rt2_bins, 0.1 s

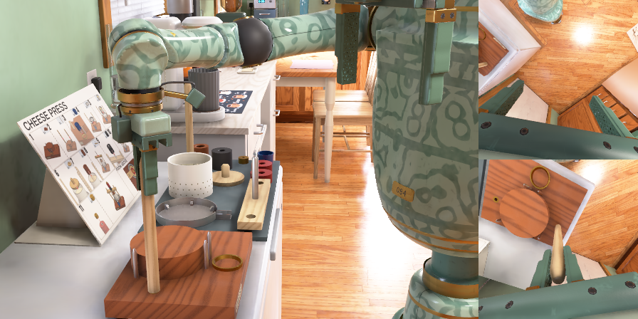R 606 -54 1058, 0 0 -100, -13 99 0, 19. L 450 324 1270, 0 0 -100, -9 100 0, 110. Base. Camera 809 797 1375, -37 -88 -31, -92 39 -1

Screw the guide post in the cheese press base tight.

0 128 128 129 128 128 134 176 128 128 128 128 128 128 0 128 128 128
